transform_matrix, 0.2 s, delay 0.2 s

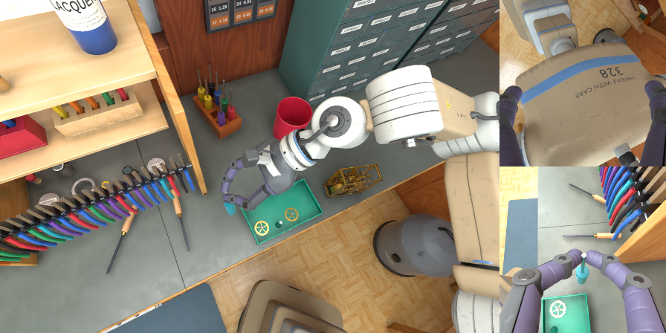R 466 -341 219, 55 42 -72, 60 -80 -1, 0, tips 0 -7 146, 0 9 146. L 252 69 341, -39 -33 -86, -4 -93 37, 126, tips 0 75 146, 0 -74 147. Camera 413 -217 664, 7 -39 -92, -94 -34 8
right matrix: 0.581 0.604 0.545 0.466 0.432 -0.797 0.423 -0.341 0.690 -0.010 -0.724 0.219; gripper: 0.000; thumb: 0.000 -0.007 0.146; index: 0.000 0.009 0.146
left matrix: 0.920 -0.038 -0.391 0.252 -0.177 -0.928 -0.328 0.069 -0.351 0.371 -0.860 0.341; gripper: 0.126; thumb: 0.000 0.075 0.146; index: 0.000 -0.074 0.147

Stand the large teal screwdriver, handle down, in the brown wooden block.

right matrix: 0.625 0.491 0.607 0.496 0.344 -0.871 0.350 -0.405 0.701 -0.010 -0.713 0.233; thumb: 0.000 0.000 0.142; index: 0.000 -0.003 0.141
left matrix: 0.920 -0.038 -0.391 0.251 -0.178 -0.927 -0.329 0.069 -0.350 0.372 -0.860 0.342
